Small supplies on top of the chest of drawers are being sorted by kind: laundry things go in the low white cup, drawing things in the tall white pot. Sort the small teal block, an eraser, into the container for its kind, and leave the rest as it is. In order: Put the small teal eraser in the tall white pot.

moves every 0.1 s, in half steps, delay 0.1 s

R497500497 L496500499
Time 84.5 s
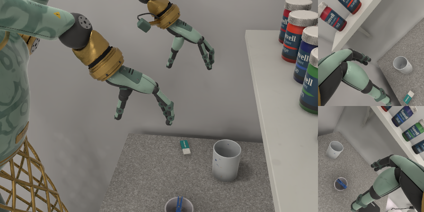C534 R489587370500600500599500488081t513490603i518589604m503590605e428521336 L516587422500600500401500511081t513510603i518411604m503411605e442522435

Lm500501500
Li498500500m500516499
Li496500500m500537488
Li496500500m501547468
Li497500500m502536463
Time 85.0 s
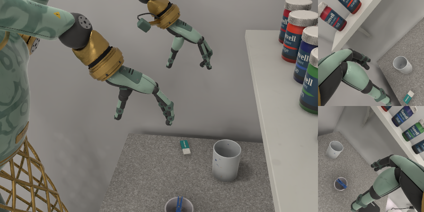C534 R489587370500600500599500488081t513490603i518589604m503590605e428521336 L516587422500600500401500511073t513510603i515411604m503438599e442522436

Lm501516473
Lm501504488
Lm500501494
Lm500500496
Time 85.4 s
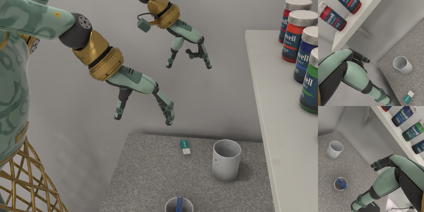C534 R489587370500600500599500488081t513490603i518589604m503590605e428521336 L516587422500600500401500511061t513510603i513411604m505463566e442522436

Le509506506
Le510508521
Le512512529
Le513514534
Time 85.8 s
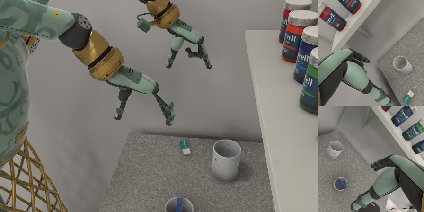C534 R489587370500600500599500488081t513490603i518589604m503590605e428521336 L516587422500600500401500511061t513511603i513411604m505463563e442523438

Le514516536
Le516520539
Le516524539
Le518528539
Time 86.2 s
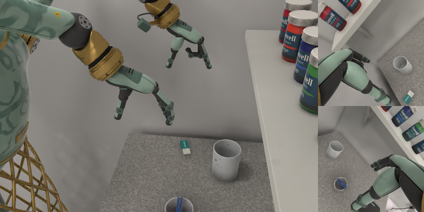C534 R489587370500600500599500488081t513490603i518589604m503590605e428521336 L516587422500600499401500511061t513511603i513411604m505463563e444525446

L497500497e520532539
Le520536538
Le520540536
Lt500498500i500501500e521544534
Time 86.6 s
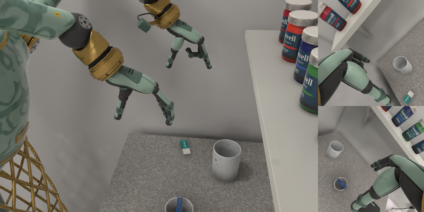C534 R489587369500600500599500488081t513490603i518589604m503590605e428521336 L516587422500600500401500511061t513511603i513411604m505463563e446531454

L500500502t500490501i500509501
Lt500486501i500513501
Lt500485501i500515501
Lt500496501i500504501m500500499
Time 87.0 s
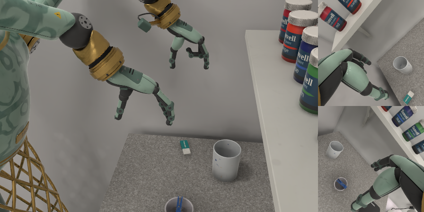C534 R489587370500600500599500488081t513490603i518589604m503590605e428521336 L516587422500600500401500511045t513500604i513422605m505463563e446531455

Lt500495500i500505500m500500497
Lt500490500i500510500
L496500499t500502499i500499499m500501500
Lt500501500i499500500m500500502
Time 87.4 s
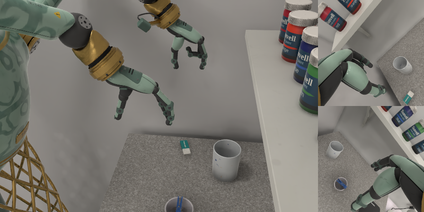C534 R489587370500600500599500488081t513490603i518589604m503590605e428521336 L516587422500600500401500511031t513491605i513432606m505463560e446531455

L494510499504498499500t500502500
L494528499508496500500i500501500
L493550496515494499500
L493570496520494501500e527508455
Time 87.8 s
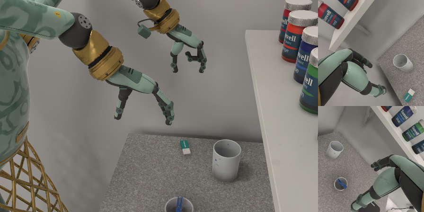C534 R489587370500600500599500488081t513490603i518589604m503590605e428521336 L515591422500600504400500509034t513493605i513429605m505463562e447531453

L493584496525492500500e534516442
L493592496527490500500
L491596496527488500500
L490596498527488500500
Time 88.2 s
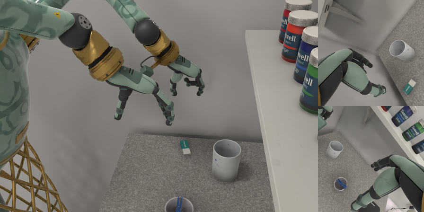C534 R489587370500600500599500488081t513490603i518589604m503590605e428521336 L515610422498597522400498502034t513493605i513430605m505463562e453533441

L490594498527490498500e539566431
L490594498529490499500e537580439
L490596498527490500500
L492596500523490499500
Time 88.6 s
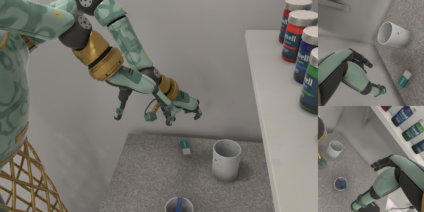C534 R489587369500600500599500488081t513490603i518589604m503590605e428521336 L513630423496590543400499494034t513493605i513430605m505463562e460545425

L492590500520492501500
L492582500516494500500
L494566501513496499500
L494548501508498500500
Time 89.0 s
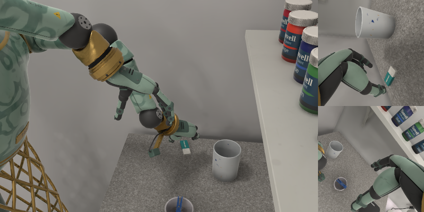C534 R489587369500600500599500488081t513490603i518589604m503590605e428520336 L512649423493583555401500488034t513493605i513430605m505463562e463565416

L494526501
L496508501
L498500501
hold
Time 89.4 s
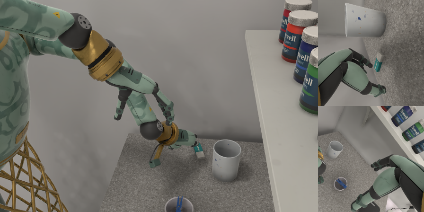C534 R489587369500600500599500488081t513490603i518589604m503590605e428520336 L512654423493582557401500487034t513493605i513430605m505463562e463574415

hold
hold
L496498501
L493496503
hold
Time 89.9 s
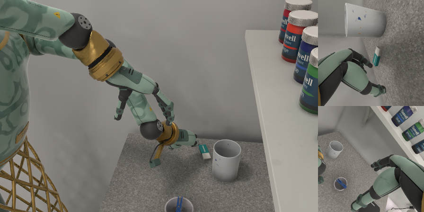C534 R489587369500600500599500488081t513490603i518589604m503590605e428520336 L512654423493582557401500487034t513493605i513430605m505463562e463574415

hold
hold
L500500502494500499500
L505498505488500497500
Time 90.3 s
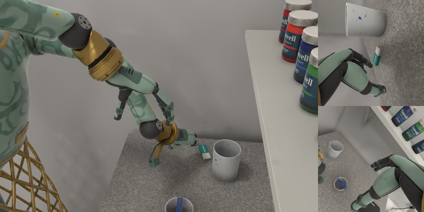C534 R489587369500600500599500488081t513490603i518589604m503590605e428520336 L512654423493582556401500487034t513493605i513430605m505463562e463573415

L510498511480500497500
L513498513474500496500
L517498516470500495500
L517498514468502497500e510492545
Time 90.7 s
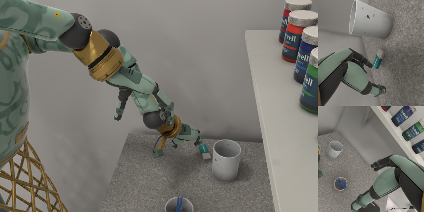C534 R489587369500600500599500488081t513490603i518589604m503590605e428520336 L515654425495590543401500487034t513493605i513430605m505463562e464570419

L517498514468502497500e509496551
L517498514468500495500e506500545
L517498516468500495500
L515498516470502497500
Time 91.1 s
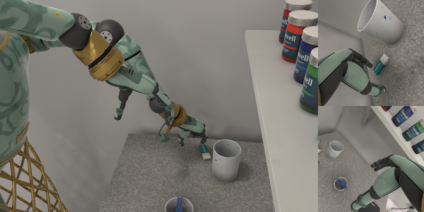C534 R489587370500600500599500488081t513490603i518589604m503590605e428521336 L520655427498598520401500488034t513493605i513430605m505463562e466568428

L513498513472502498500
L512498511474500496500
L508498508481500495500
L501500504486500497500
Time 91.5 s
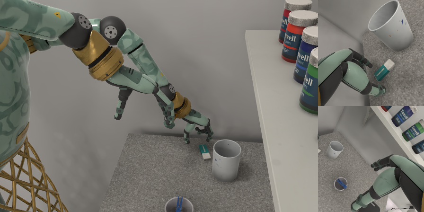C534 R489587370500600500599500488081t513490603i518589604m503590605e428521336 L525654429500600499401500489034t513493605i513430605m505463562e466569438

L496500501
L494500501
hold
hold
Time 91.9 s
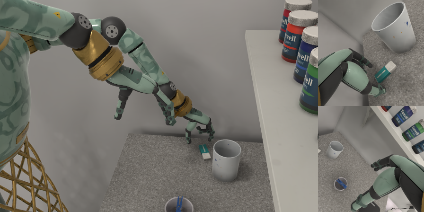C534 R489587370500600500599500488081t513490603i518589604m503590605e428521336 L526655430501600495401500489034t513493605i513430605m505463562e466570441

L492498498500500500500
hold
L495504503t500497500i500505500
L500514508500496500500
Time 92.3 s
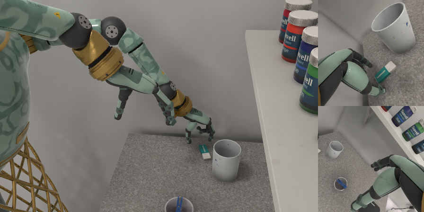C534 R489587370500600500599500488081t513490603i518589604m503590605e428521336 L526654430501600495401500489034t513493605i513430605m505463562e466570441

L502524509500494500500t500497500i500505500
L502530509t500496500i500505500
L501528504500498498500i500505500
L498522500t500496500i500505500e494540492
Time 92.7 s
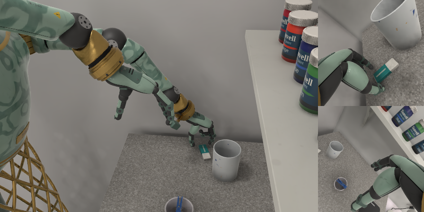C534 R489587370500600500599500488081t513490603i518589604m503590605e428521336 L528660432501600495401500486027t513489605i513436605m505463562e466576437

L492516500500498500500t500496500i500505500e495530503
L489506502t500495500i500505500
Lt500495500i500505500
Lt500495500i500505500
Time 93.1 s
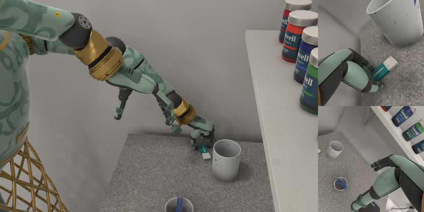C534 R489587370500600500599500488081t513490603i518589604m503590605e428521336 L529663432501600495401500485019t513484605i513442605m505463562e465581436

Lt500494500i500505500
Lt499494500i500506500
Lt499494500i500506500
Lt500496499i500504499
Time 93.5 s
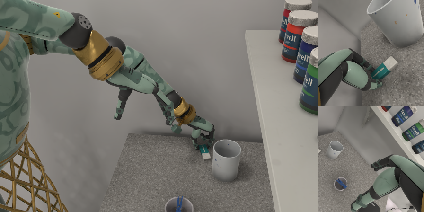C534 R489587370500600500599500488081t513490603i518589604m503590605e428521336 L529663432501600495401500485012t513479605i513446606m505463562e465581436

Lt501489497i502512496m500500498
L488490497t502481494i503519493m500500497
L490474498t502479493i503520492
L490456498502502499500t502478492i504521491m500500497
Re508504500 L488442499504504499500e505442497
